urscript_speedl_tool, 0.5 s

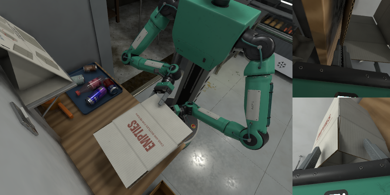R 101 658 473, -52 32 -79, -42 71 57, 108. L 157 830 489, -95 9 -29, -7 -100 -6, 2. Base. Camera 1667, 7 79 60, 100 -9 0

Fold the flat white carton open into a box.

speedl(in_tool([0.227, -0.132, 0.176, -0.30, -0.45, 0.08]), a=5) # right
rq_move(5) # right
speedl(in_tool([0.038, 0.254, 0.141, 0.54, 0.05, -0.27]), a=5) # left
rq_move(255) # left
set_base([0.000, 0.000, 0.000])
